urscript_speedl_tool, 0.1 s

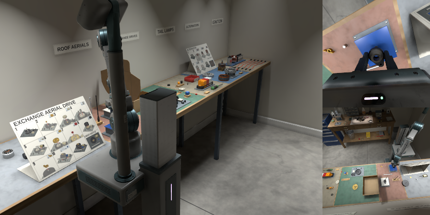R -278 683 1528, -1 100 1, -84 0 -54, 41. Base. Camera 1637, -1 38 93, 100 2 0

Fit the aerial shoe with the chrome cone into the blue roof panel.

speedl(in_tool([0.003, 0.003, 0.031, 0.00, 0.00, 0.00]), a=5)
rq_move(184)
set_base([0.000, 0.000, 0.00])
